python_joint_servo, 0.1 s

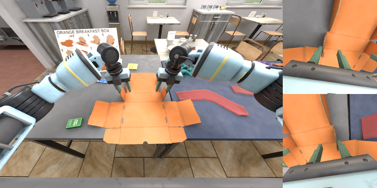R joints 118 29 -87 83 -86 83 -127, 582 -115 78, 0 19 -98, 2 -98 -19, 49. L joints 105 23 -65 83 79 -97 55, 579 94 78, -1 -19 -98, 0 -98 19, 48. Torso joints 355. Base. Head 0 48. Camera 211 0 454, 67 0 -74, 0 -100 0
right.servo_j([2.064, 0.505, -1.515, 1.457, -1.501, 1.449, -2.213])
right.gripper.move(0.049)
left.servo_j([1.824, 0.400, -1.138, 1.440, 1.376, -1.693, 0.963])
left.gripper.move(0.048)
torso.move(0.355)
base.move(0.000, 0.000, 0.000)
head.move(0.001, 0.837)

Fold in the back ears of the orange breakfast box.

right.servo_j([1.995, 0.515, -1.442, 1.462, -1.446, 1.330, -2.242])
right.gripper.move(0.046)
left.servo_j([1.768, 0.399, -1.083, 1.442, 1.437, -1.561, 0.944])
head.move(0.003, 0.835)
